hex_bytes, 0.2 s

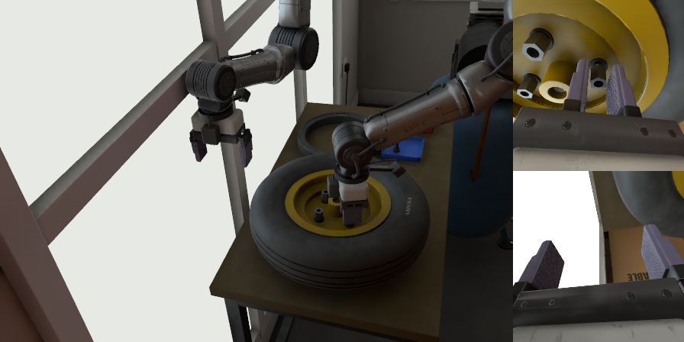R -127 585 870, 0 100 0, 94 0 -33, 94. L 134 720 811, 0 100 0, 1 0 -100, 24. Camera 837, -6 59 81, 100 10 0

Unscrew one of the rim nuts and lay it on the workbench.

7FF8008008008008000008038118028007FEDB5BF8
